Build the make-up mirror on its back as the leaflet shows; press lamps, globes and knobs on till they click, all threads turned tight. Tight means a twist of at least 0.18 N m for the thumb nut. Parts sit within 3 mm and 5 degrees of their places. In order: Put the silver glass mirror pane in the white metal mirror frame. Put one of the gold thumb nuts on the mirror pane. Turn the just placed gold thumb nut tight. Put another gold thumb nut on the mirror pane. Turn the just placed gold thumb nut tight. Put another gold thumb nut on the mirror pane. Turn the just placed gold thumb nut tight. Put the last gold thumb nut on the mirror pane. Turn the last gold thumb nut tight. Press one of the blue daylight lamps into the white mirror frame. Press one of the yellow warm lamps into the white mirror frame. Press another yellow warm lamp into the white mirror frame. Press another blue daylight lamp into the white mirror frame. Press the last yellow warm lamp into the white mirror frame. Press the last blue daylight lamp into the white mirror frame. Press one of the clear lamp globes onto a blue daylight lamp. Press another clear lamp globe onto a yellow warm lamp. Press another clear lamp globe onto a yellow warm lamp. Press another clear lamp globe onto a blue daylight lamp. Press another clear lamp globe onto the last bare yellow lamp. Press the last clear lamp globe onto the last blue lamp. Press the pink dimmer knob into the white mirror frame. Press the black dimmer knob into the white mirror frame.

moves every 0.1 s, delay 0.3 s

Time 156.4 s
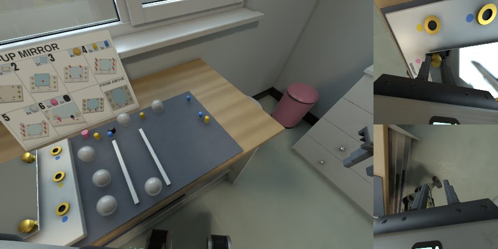C552 R602592288500600500589500455036e631530222 L371614240500600500489500599024e388502199 E505552

L500500501501501501512
hold
L500500500500501500500
hold
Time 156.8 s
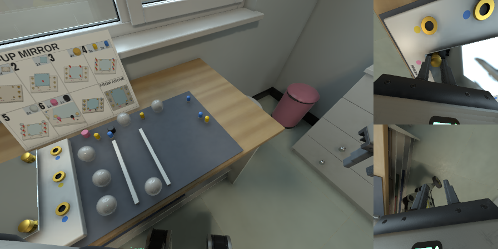C552 R602592288500600500589500455036e631530222 L371614240500600500494500600024e388502199 E505552

L500493501
L501483502e509493492
L506478511500501500500e508492495
L514480527500503500500e499495505
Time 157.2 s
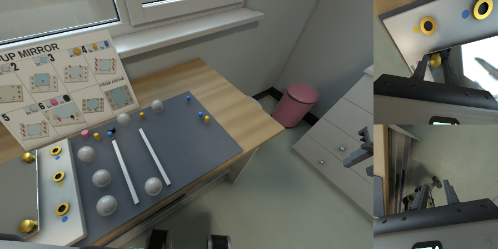C552 R602592288500600500589500455036e631530222 L371614240500600500495500600036e388501198 E505552

L521485540500503500500e490500515
L524491545500503500500e484506521
L526496546500503500500
L528498546500504500500
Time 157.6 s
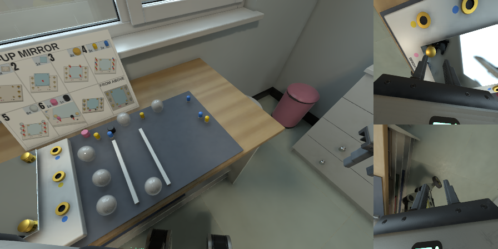C552 R602592288500600500589500455036e631530222 L374606246500600500497500600036e390499198 E505552

L529499545500504499500
L530500544500503499500
L531501543500503500500
L532501543501504500500
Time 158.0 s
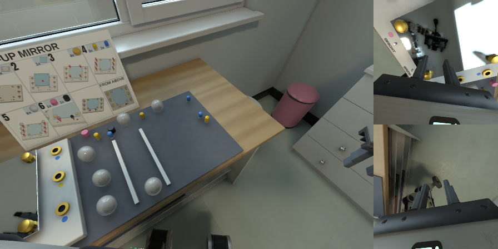C552 R602592288500600500589500455036e631530222 L385603265500600500502500600036e382503209 E505552

L534500542501504500500
L535500540500504500500
L536500539500504500500
L537500539500503500500
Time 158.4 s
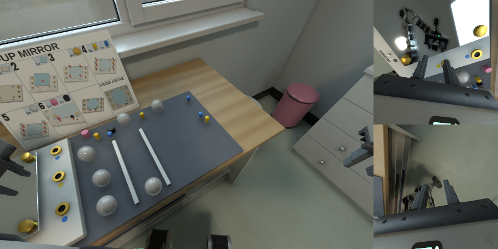C552 R602592288500600500589500455036e631530222 L400603286500600500508500600036e372517230 E505552

L538500538500503500500
L539500536501504500500e513531549
L541500534501504500500e517526548
L542500534501504500500
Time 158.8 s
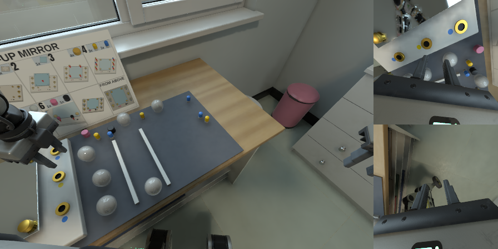C552 R602592288500600500589500455036e631530222 L414603301500600499513501599036e372529246 E505552

L543500533500504500500
L543500531500503500500
L544500529500503500500
L545500528501504500500
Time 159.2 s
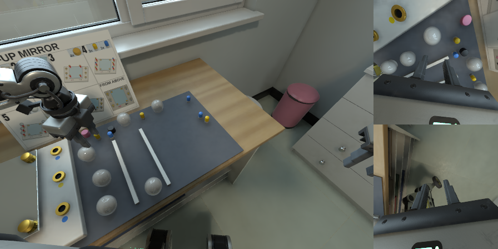C552 R602592288500600500589500455036e631530222 L431603317500600500518500598036e379542267 E505552

L547500527501504500500
L547500526500504500500
L548500524500503499500
L548500523501503499500
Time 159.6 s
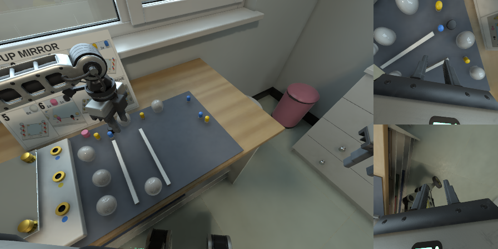C552 R602592288500600500589500455036e631530222 L450603330500600500524500597036e393549286 E505552

L549500522501504500500
L550500520500504500500
L550500518501504500500
L550501517501504499500
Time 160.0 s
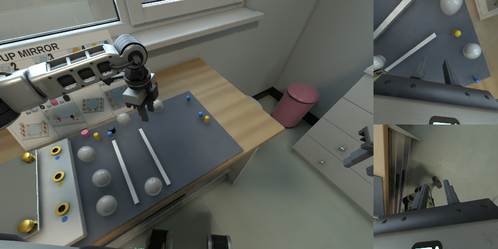C552 R602592288500600500589500455036e631530222 L474603342500600500529500596036e417552302 E505552

L551502517501503499500
L551504515500503500500
L547506513501503500500
L538510510501503499500
